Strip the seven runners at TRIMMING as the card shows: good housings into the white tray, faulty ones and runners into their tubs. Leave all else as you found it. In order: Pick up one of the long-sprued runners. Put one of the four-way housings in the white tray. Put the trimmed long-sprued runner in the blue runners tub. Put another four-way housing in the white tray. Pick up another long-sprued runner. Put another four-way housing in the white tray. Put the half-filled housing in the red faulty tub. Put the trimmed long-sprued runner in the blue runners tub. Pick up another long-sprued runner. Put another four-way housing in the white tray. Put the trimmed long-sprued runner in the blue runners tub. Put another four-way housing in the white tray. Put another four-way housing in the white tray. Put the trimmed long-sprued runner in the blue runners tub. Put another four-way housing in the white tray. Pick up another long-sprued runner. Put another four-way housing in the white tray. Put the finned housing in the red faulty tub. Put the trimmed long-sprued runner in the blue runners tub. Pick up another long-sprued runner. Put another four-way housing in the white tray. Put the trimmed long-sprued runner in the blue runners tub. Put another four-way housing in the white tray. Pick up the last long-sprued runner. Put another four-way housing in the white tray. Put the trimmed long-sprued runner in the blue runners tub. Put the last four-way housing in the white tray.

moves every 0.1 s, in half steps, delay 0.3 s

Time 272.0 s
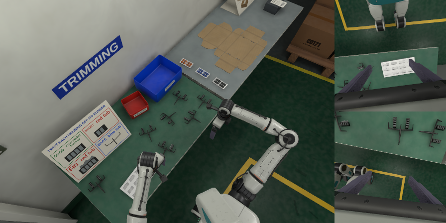C561 R562807388500600500560500580128e625743348 L471784317500600500439500420128e462730244

hold
R500496500 L500496500
R500484500e500484500 L500484500e500484500
R500468500e500468500 L500468500e500466500
R500456500e500458500 L500456500e500458500
R500450500e499456498 L500448500e503458501
R500454500e499458498 L500454500e503458501
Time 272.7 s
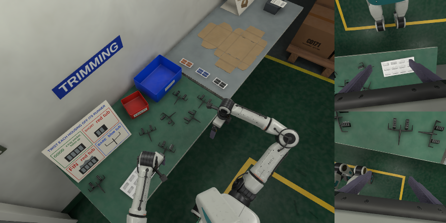C561 R561804389500600500560500580128e625742348 L471782317500600500439500420128e462729244

R500460500e500460500 L500460500e500460500
R500460500e500460500 L500460500e500460500
R500462500e500460500 L500462500e500460500
R500460500e500460500 L500460500e500460500
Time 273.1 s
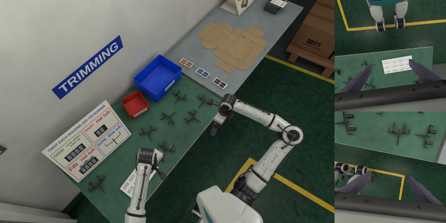C561 R562794388500600500561500580128e625732348 L471771317500600500439500420128e463719244

R500460500e500460500 L500460500e498460501
R500462500e500460500 L500464500e497460499
R500472500e501464502 L500472500e495462498
R500486500e501478502 L500484500e497476499
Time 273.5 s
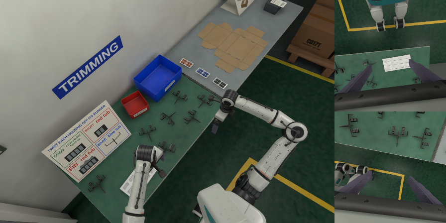C561 R562785388500600500560500580128e625723348 L471762317500600500439500420128e463711244

R500496500 L500496500
hold
R500498500
hold
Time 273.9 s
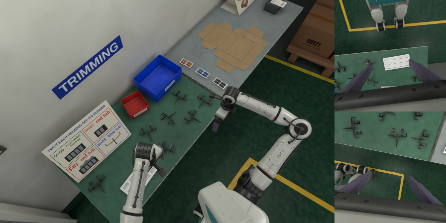C561 R562780388500600500560500580128e625716348 L471758317500600500439500420128e462703244

hold
B500500497
B500500489
B500500479
B500500469
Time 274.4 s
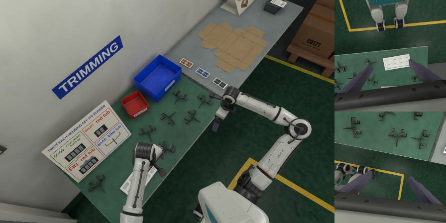C561 R562780388500600500560500580128e625716348 L471757317500600500439500420128e462703244

R503500501 L501500502 B500500460
B500500452
L503500501 B500500444
R502500499 B500500437
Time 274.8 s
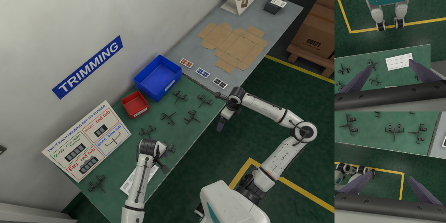C561 R570780388500600500565500576128e631716343 L476757322500600500435500424128e462703249

B500500432
B500500427
B500500424
B500500422
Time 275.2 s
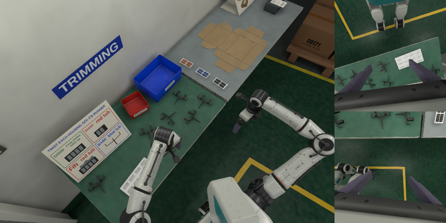C561 R595780382500600500577500564128e647716328 L491758334500600500423500436128e465703264

B500500421
B500500421
B500500423
B500500426
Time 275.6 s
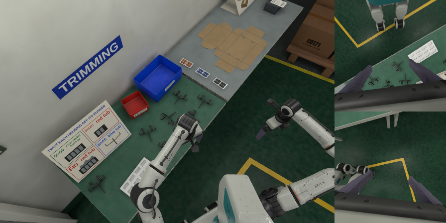C561 R622780371500600500588500547128e665716304 L510758344500600500412500453128e473703284

B500500431
B500500436
B500500442
B500500449
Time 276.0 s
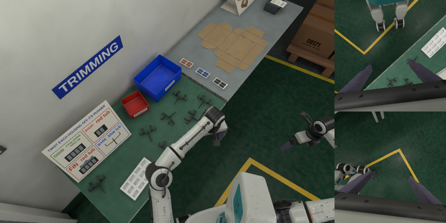C561 R654780347500600500598500522128e676716276 L539757351500600500402500478128e485703301

B500500458
B500500467
R498500501 L498500501 B500500477
B500500486
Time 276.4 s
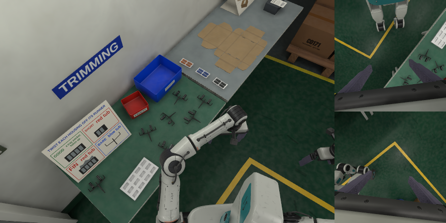C561 R671780327500600500600500504128e680716252 L559757352500600500400500496128e497703312

R499500503 L496500502 B501500495
L498500501 B508500500
B520500501
B532500500
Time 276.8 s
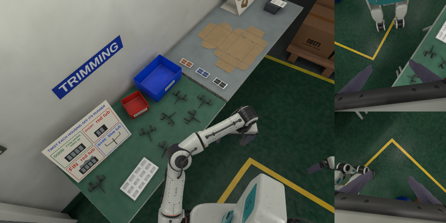C561 R677780318500600500600500497128e681716243 L567757351500600500400500504128e502703316

R500502504 B543500499
B552500500
B558500500
B562500500
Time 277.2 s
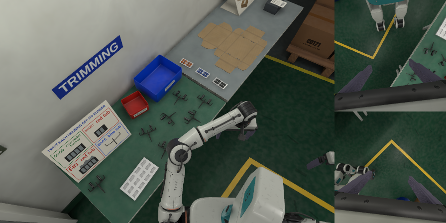C561 R678780326500600500600500497128e681716251 L567757358500600500400500504128e502703324

B563500500
B562500500
B559500500
B554500500
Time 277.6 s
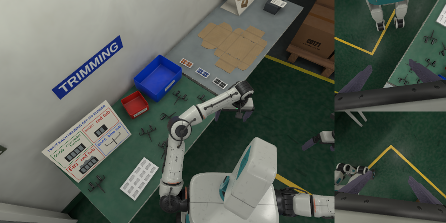C561 R678780351500600500600500496128e682716276 L568757383500600500400500504128e503703349

B546500500
B537500500
B525500500
B513500500
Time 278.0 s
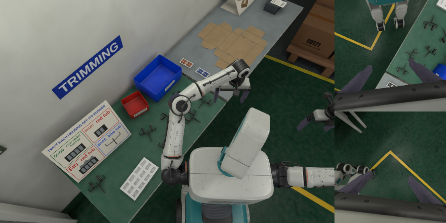C561 R679780377500600500600500496128e683716302 L569758410500600500400500504128e504703375

B503500502
B499500509
B499500519
B501500530
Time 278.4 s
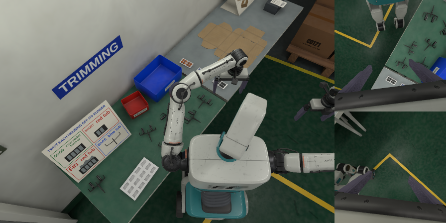C561 R680780389500600500600500496128e683716314 L570758422500600500400500504128e504703387

R497500504 L496500502 B501500540
B501500548
B500500555
R498500501 B500500562
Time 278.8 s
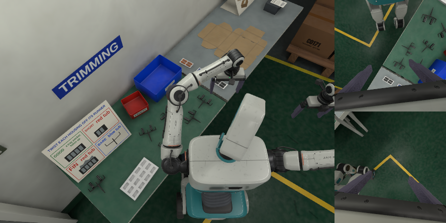C561 R676780395500600500600500502128e683716321 L564757422500600500400500498128e500703384

B500500569
B500500573
L498502501 B500500576
B500500578
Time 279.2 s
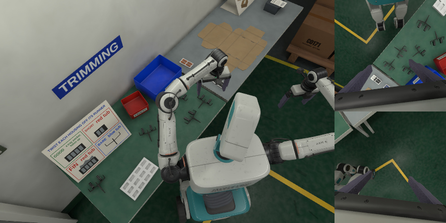C561 R660780415500600500598500518128e680716343 L545757422500600500402500482128e489703374

B500500579
B500500578
B500500576
B500500572
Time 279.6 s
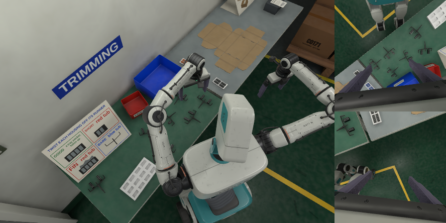C561 R633780436500600500591500541128e669716371 L520758417500600500409500459128e476703357

B500500567
B500500562
B500500555
B500500547
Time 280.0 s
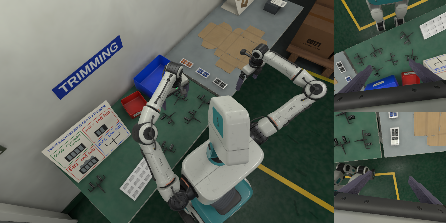C561 R602780451500600500579500561128e652716396 L496758407500600500421500439128e468703338

B500500538
R503500501 L503498501 B500500528
B500500518
L503500501 B500500508
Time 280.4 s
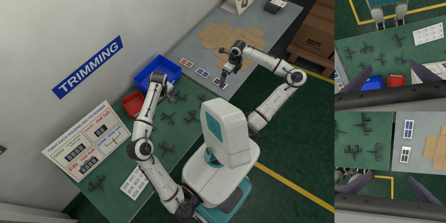C561 R578780458500600500568500574128e637716412 L481758395500600500432500427128e465703323

R502500499
hold
hold
hold
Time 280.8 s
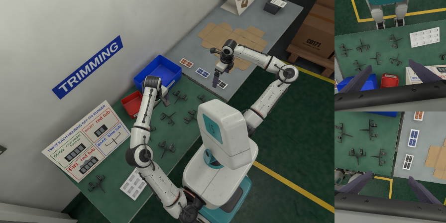C561 R569780459500600500563500578128e631716416 L477757391500600500437500423128e465703318

hold
R502504499
R503514494497502499500e505514504
R504530486494506501500e510530510
R502548478491510500500e515546515
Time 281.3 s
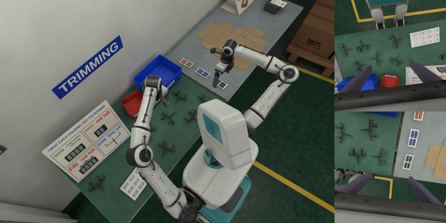C561 R569780459500600500563500577128e631716416 L477757391500600500437500423128e465703318

R496564468490510499500e513560520
R487574459488508500500e508576527
R474580448488506500500e501584531
R459580438490502499500e488590536
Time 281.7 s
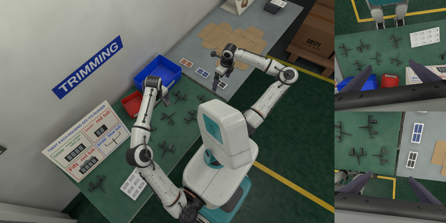C561 R570788455500600495567504574128e633722418 L477757391500600500437500423128e465703318

R443574431492498498500e475592541
R431562429496492497500
R426550429502488499500e445580544
R426536429504488500500e438562541
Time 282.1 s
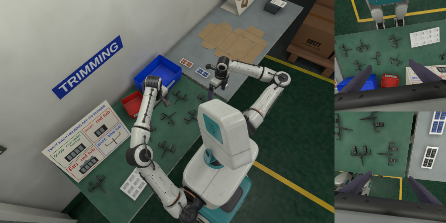C561 R563805443500599487570509571128e634740424 L477757391500600500437500423128e464703318

R431524433508486502500e433548535
R437514444511486503500e432534531
R448508451511488503500e438524525
R458502461511488503500e447512520
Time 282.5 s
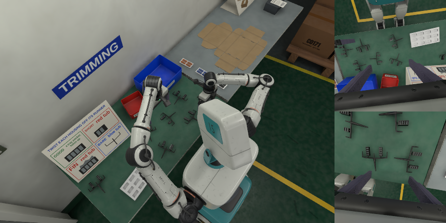C561 R547815427502599489564507577128e621757434 L477758391500600500437500423128e465703318

R471500473509490504500e461504512
R482500485e476500506
R493500492501498502500
hold
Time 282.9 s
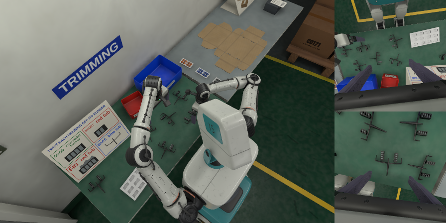C561 R536817417501600499556500583128e607763440 L477757391500600500437500423128e465703318

hold
hold
R500520500500500500460
R500542500500500500460
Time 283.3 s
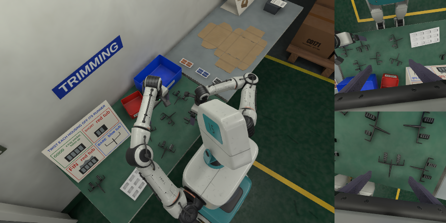C561 R535817416500600500554500584128e604763441 L477757391500600500437500423128e465703318

R500558500500500500460
R500562500
R499550498498500501461
R499534498
